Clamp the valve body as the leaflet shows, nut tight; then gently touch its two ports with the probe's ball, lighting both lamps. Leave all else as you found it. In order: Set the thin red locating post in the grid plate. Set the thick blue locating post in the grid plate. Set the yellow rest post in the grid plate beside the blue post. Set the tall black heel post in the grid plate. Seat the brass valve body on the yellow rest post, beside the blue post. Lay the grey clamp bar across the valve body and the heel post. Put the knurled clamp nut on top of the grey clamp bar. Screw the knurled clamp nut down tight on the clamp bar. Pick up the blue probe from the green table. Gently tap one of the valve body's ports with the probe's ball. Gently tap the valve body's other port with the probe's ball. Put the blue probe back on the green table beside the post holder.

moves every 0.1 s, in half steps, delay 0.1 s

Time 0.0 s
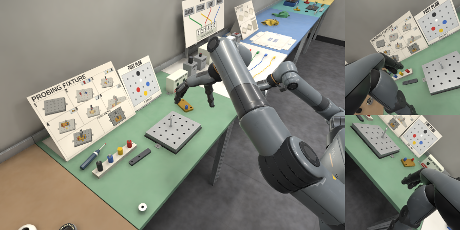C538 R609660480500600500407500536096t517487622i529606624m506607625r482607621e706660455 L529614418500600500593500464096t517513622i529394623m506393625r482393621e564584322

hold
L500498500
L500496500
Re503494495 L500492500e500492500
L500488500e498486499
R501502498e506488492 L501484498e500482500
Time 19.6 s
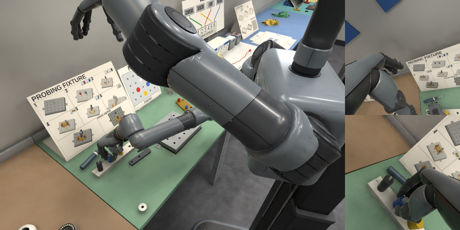C538 R446680406500600500405500532013t516531623i525562625m506561624r487540564e551637438 L452559419500600500598500478096t517513622i529394623m506393625r482393621e500530329

R520420513501502502500r500500497
R550440537501504502500t503519493m500492496r500500497e538510537
R580470558501506502500t503522492i499487495m500491496e570518550
R596490569501506502500t504524491i499486495m500490496r500501497e592520550
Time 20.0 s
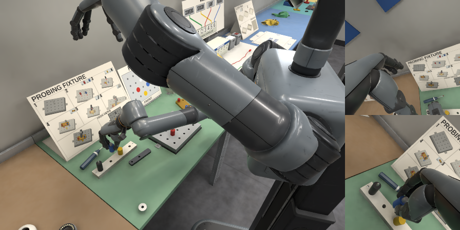C538 R451667410499600500406499534013t516531623i525562625m506560624r487540560e555638442 L452559419500600500598500478096t517513622i529394623m506393625r482393621e500530329

R598494570501506502500t504526490i499485494m500489495e599516546
R598496570503508501500e602510544
R597496569503508501500r500501499e605502542
R597496569501508502500e608492538
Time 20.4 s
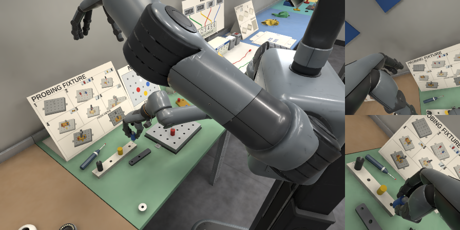C538 R472665425497600501408497538013t516532623i525562625m506560624r487541557e575641453 L452559419500600500598500478096t517513622i529394623m506393625r482393621e500529329

R598496570501506502500
R598496570503506501500
R596496569503508501500
R596494569501508502500t504525491r500501500
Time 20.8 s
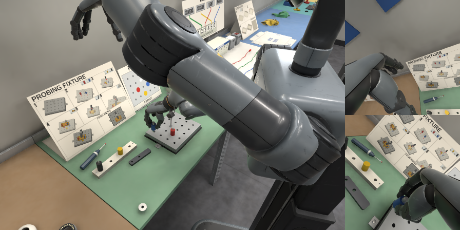C538 R493664440495600502410495543013t516532623i525562625m506560624r487542557e600638460 L452559419500600500598500478096t517513622i529394623m506393625r482393621e500529329

R596494569501506502500
R595496567503506501500
R590502563503508501500t504524491i499486495m500490496e609430492
R569526548503506501500e584446482
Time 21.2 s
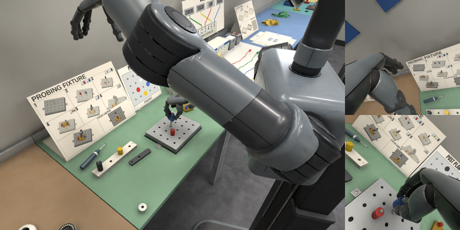C538 R511663453494600502412493547013t516532623i525562625m506560624r486543557e626626461 L452559419500600500598500478096t517513622i529394623m506393625r482393621e500529329

R544552531e550474475
R520558516e522498479
R505548504500502500500t504520493i499488496m500492496e505508485
R500530500t504516495i499490497m500494497
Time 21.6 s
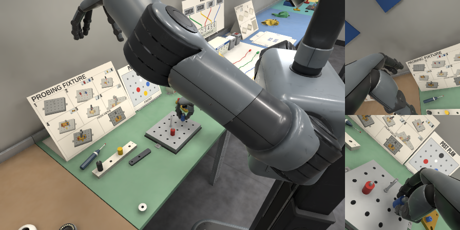C538 R524671463493600504414492550013t516532623i525562625m506560624r486543557e638619457 L452559419500600500598500478096t517513622i529394623m506393625r482393621e500529329

R500514500
Rt503516495
hold
hold
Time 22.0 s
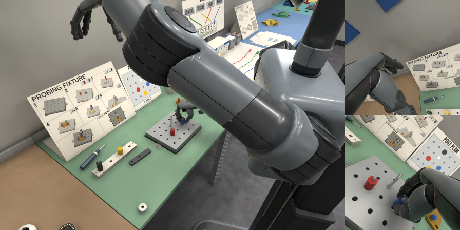C538 R524675463493600504414492550013t518531623i525562625m506560624r486543557e638620456 L452559419500600500598500478096t517513622i529394623m506393625r482393621e500529329

Rt502517494i499488496
hold
R498500501498500497500t502518494
R497502502494500494500
R497506502
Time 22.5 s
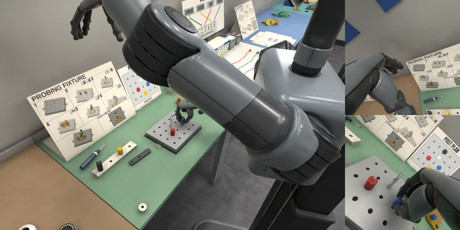C538 R524676463494600503414493550013t517531623i525562625m506560624r486543557e638620457 L452559419500600500598500478096t517513622i529394623m506393625r482393621e500529329

R498508501
R500510500
R502508499
R500510500
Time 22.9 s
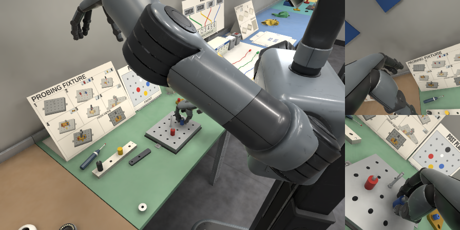C538 R524677463496600501414496550013t517531623i525562625m506560624r486543557e637621458 L452559419500600500598500478096t517513622i529394623m506393625r482393621e500529329

R500510500
R500508500
R500508500
hold
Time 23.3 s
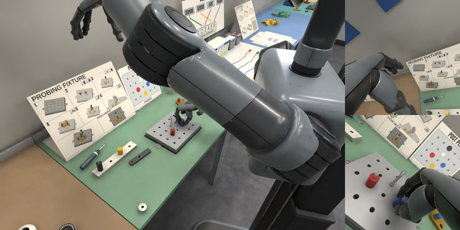C538 R524679463496600501414496550013t517531623i525562625m506560624r486543557e637621457 L452559419500600500598500478096t517513622i529394623m506393625r482393621e500529329

Rt502514496i499491497m500495498
Rt501505499i500497499m500498499
R500498500t500499500i500501500m500501500
Rt500499500i500501500m500501500
Rt500498500i500502500m500502500
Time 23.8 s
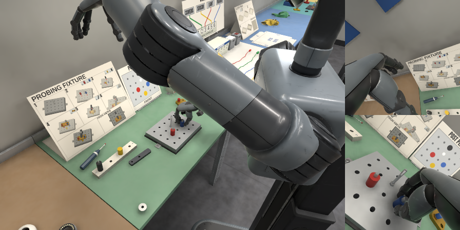C538 R524680463496600501414496550015t517531623i525563625m506561624r486543557e636622457 L452559419500600500598500478096t517513622i529394623m506393625r482393621e500529329

Rt500498500i500502500m500502500
Rt500495500i501506500m500506500r500499501
Rt500493500i501508500m500509500r500499505
Rr500497507
